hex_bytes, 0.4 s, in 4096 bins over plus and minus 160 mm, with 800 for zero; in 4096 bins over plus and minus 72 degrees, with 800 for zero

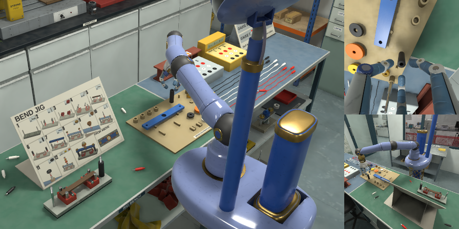R 60 1114 1813, 1 100 1, -61 0 79, 40, tips 0 -28 147, 24 14 146, -24 14 146. Base. Camera 1218, 3 58 82, 100 -5 0

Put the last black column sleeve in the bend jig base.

815806909800800800C8080083F8017D87E780182F7E8801800800800
